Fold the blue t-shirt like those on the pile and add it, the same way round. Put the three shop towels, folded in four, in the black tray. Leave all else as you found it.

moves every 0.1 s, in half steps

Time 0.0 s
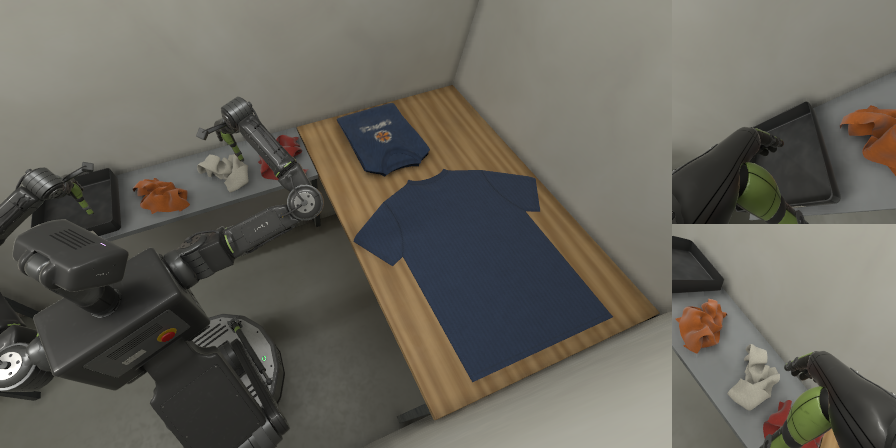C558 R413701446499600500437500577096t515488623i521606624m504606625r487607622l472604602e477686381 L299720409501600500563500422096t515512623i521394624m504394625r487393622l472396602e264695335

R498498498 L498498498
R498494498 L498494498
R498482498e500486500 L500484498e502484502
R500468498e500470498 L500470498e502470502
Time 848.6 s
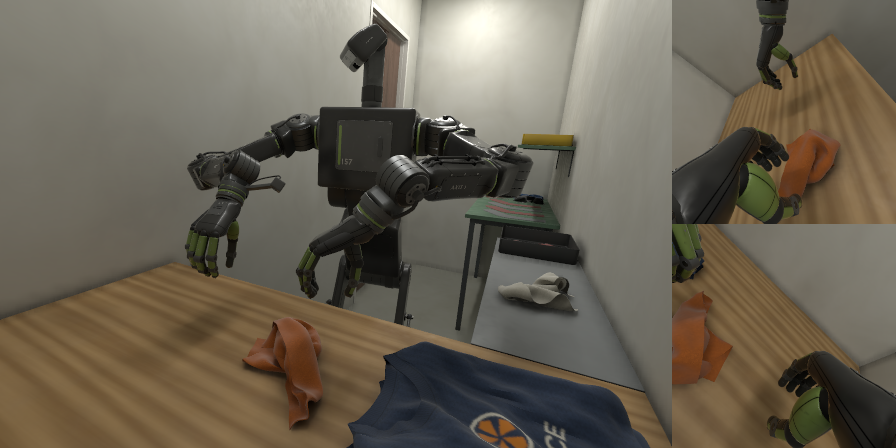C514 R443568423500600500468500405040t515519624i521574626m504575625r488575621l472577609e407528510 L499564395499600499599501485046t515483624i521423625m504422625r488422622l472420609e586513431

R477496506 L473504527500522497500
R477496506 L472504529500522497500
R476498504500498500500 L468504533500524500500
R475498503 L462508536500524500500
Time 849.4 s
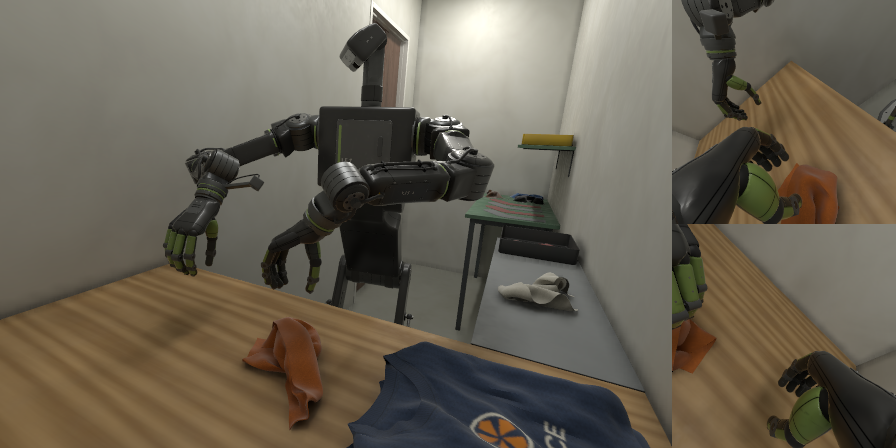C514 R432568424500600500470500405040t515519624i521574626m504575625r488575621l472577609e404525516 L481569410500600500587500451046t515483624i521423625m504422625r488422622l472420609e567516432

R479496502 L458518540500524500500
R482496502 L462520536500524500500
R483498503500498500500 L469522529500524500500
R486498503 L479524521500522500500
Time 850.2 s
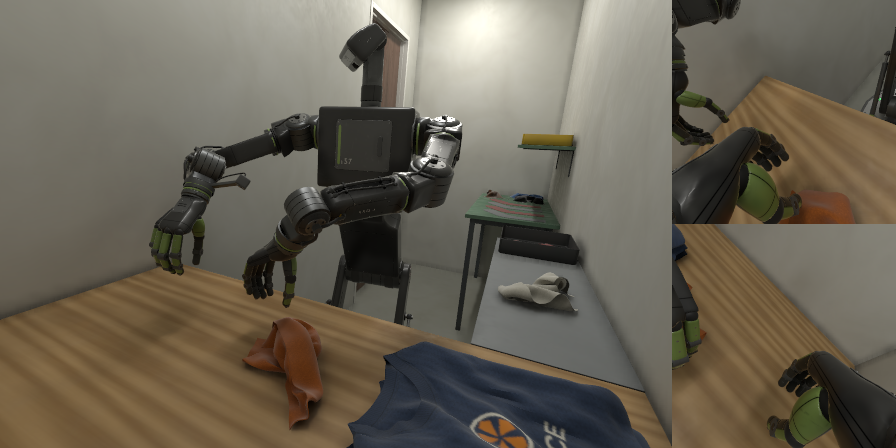C514 R425568425500600500471500404040t515519624i521574626m504575625r488575621l472577609e402524519 L472581418500600500572500431046t515483624i521423625m504422625r488422622l472420609e550521437

L504514501
hold
hold
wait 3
R506496500 L504496501
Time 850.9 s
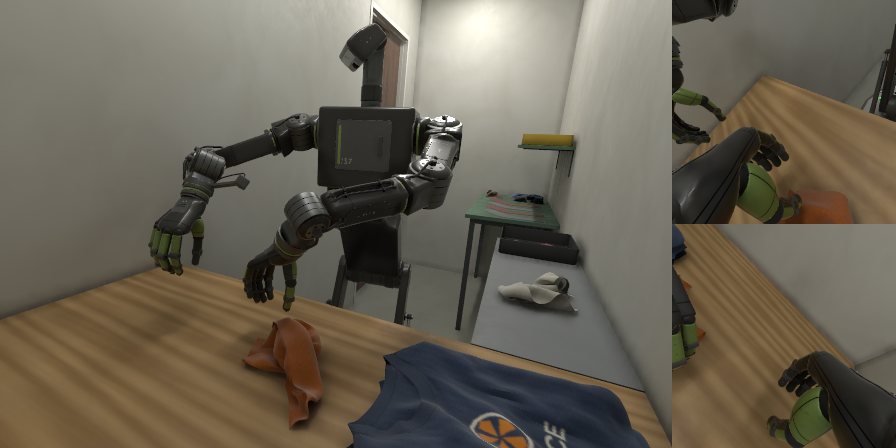C514 R425568425500600500471501404040t515519624i521574626m504575625r488575621l472577609e402524519 L472582418500600499572500431046t515483624i521423625m504422625r488422622l472420609e550522438

hold
L504498501
hold
hold
L501500501
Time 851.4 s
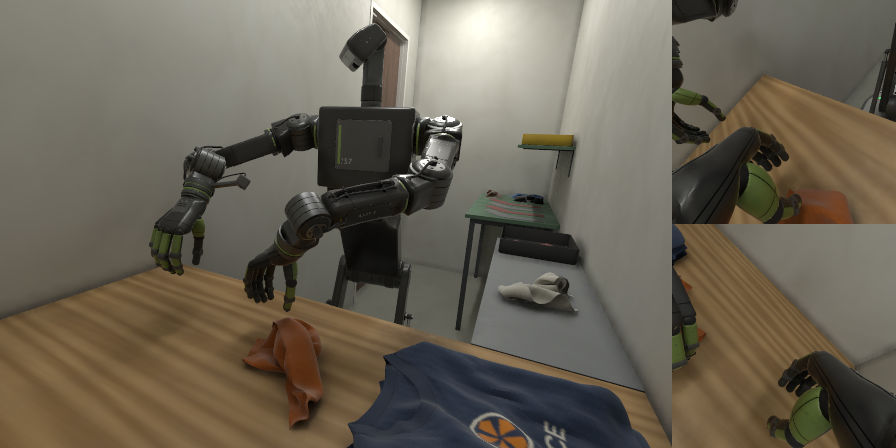C514 R425568424500600500471500404040t515519624i521574626m504575625r488575621l472577609e402524519 L472582417500600499572500431046t515483624i521423625m504422625r488422622l472420609e550522438

L503506503
L503510503
L504512501
L501514501500500500500
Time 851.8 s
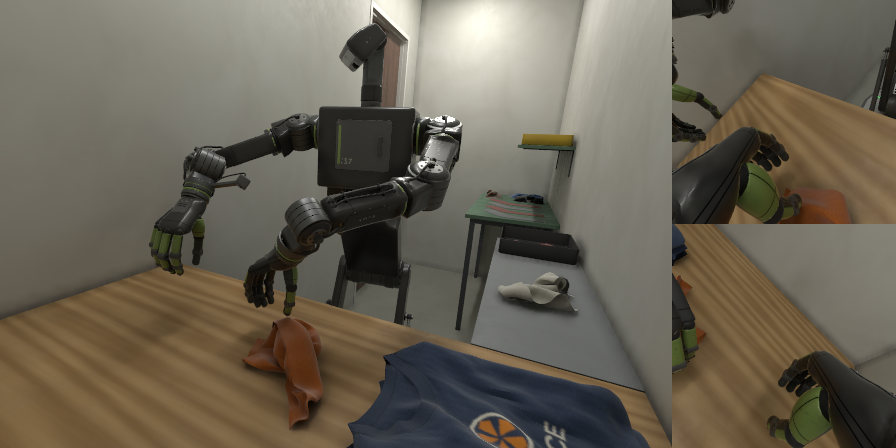C514 R425568424500600500471501404040t515519624i521574626m504575625r488575621l472577609e402524519 L473585417500600499572500431046t515483624i521423625m504422625r488422622l472420609e549523438

L501516501
L503516503
L503516503
L503516503
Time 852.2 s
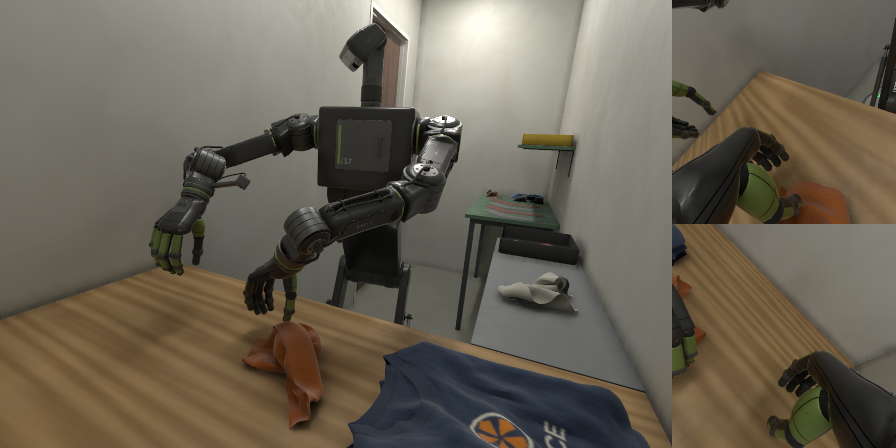C514 R425568424500600500471501404040t515519624i521574626m504575625r488575621l472577609e402524519 L472589418500600500572500431046t515483624i521423625m504422625r488422622l472420609e547524440

L503516503
L501516504
L501516504
L501514504
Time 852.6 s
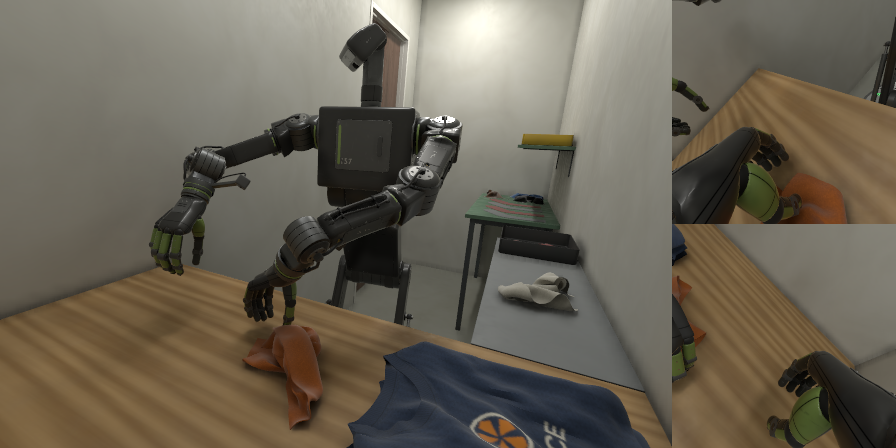C514 R425568424500600500471501404040t515519624i521574626m504575625r488575621l472577609e402524519 L472593418500600500572500431046t515483624i521423625m504422625r488422622l472420609e545526441

L501512507
L500510508
L501506507
hold
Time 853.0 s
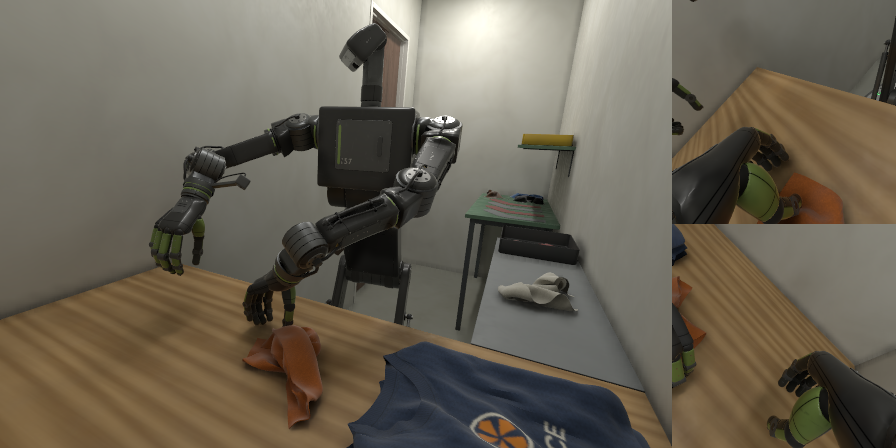C514 R425568425500600500471501404040t515519624i521574626m504575625r488575621l472577609e402524519 L472596419500600500572500431046t515483624i521423625m504422625r488422622l472420609e544527443

hold
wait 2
L503500506
L501502507
L503502508
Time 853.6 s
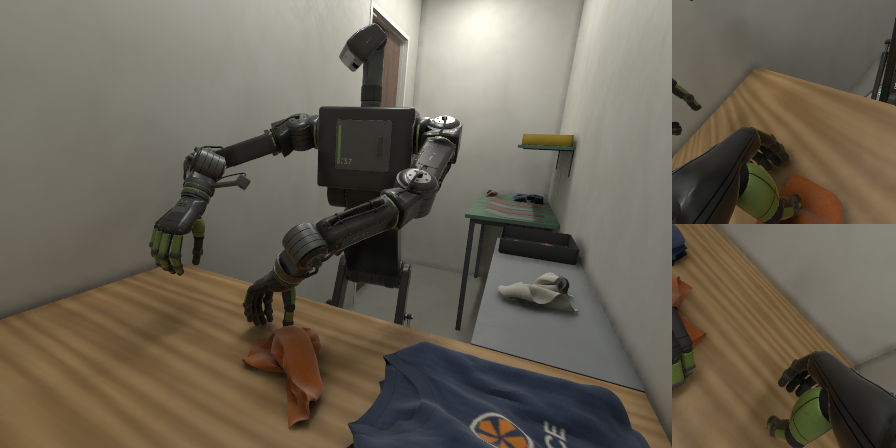C514 R425568424501600500471501404040t515519624i521574626m504575625r488575621l472577609e402524519 L472596419500600500572500431046t515483624i521423625m504422625r488422622l472420609e545528443

L501500510501498501500
L501500510
L501500510e497498497
L504500507
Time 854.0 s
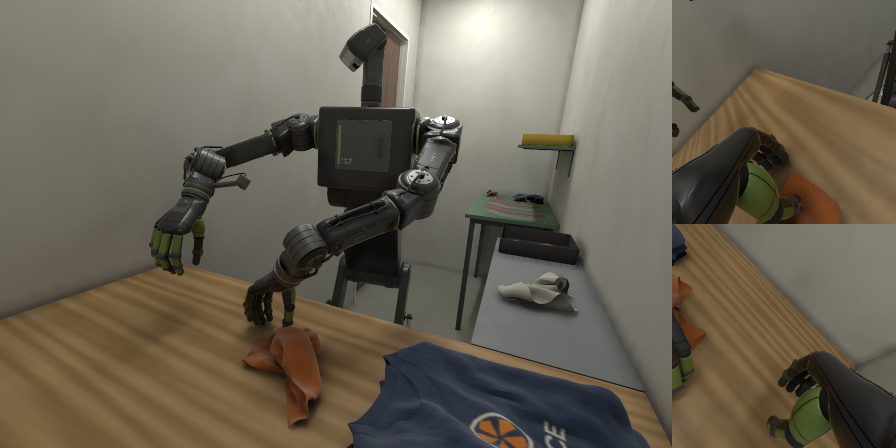C514 R425568424501600500471501404040t515519624i521574626m504575625r488575621l472577609e402524519 L471597421500600500573500431046t515483624i521423625m504422625r488422622l472420609e546528442

L503498503500500500500
hold
hold
L504498501
L504500501
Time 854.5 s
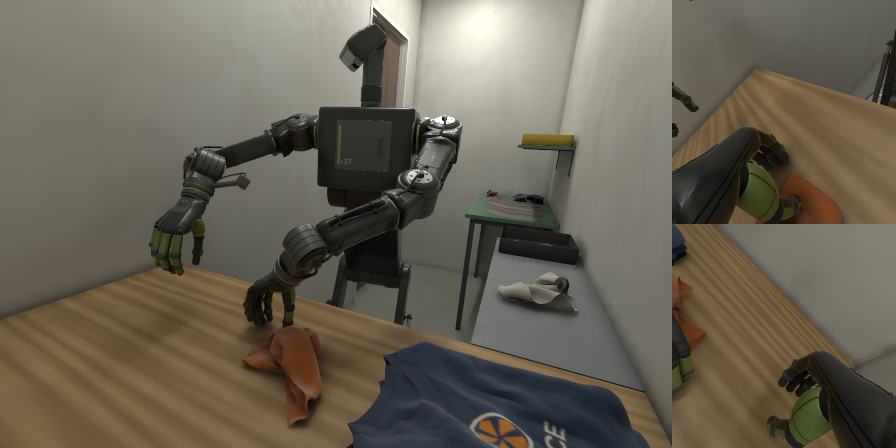C514 R425568424501600500471500404040t515519624i521574626m504575625r488575621l472577609e402524519 L471597421500600500573500431046t515483624i521423625m504422625r488422622l472420609e546528442

L504502501
L503504503
L503504503
L503504503
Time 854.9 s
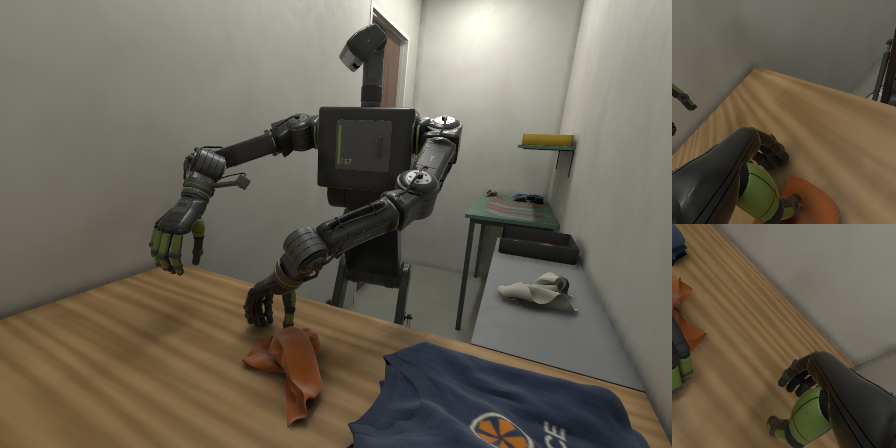C514 R425568424500600500471500404040t515519624i521574626m504575625r488575621l472577609e402524519 L471598421500600500573500431046t515483624i521423625m504422625r488422622l472420609e545528443

L503504503
hold
hold
hold
Lt500495500i500504500m500505500r500505500l500505500
